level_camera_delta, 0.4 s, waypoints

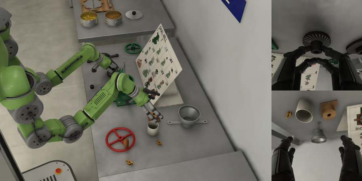R 115 1141 1018, 70 71 3, -5 0 100, 126, tips 19 -74 147, 18 74 147, -18 74 146, -18 -74 146. L -117 1251 1431, 53 78 34, -53 0 85, 21, tips 18 17 146, 18 -19 146, -18 -5 141, -18 5 141. Base. Camera 1290, 1 71 70, 100 -1 0

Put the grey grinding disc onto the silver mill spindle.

R500500500t500500500i500500500m500500500r500500500 L507345482500512500485t500471485i500540477m500524485r500476485 B500500500
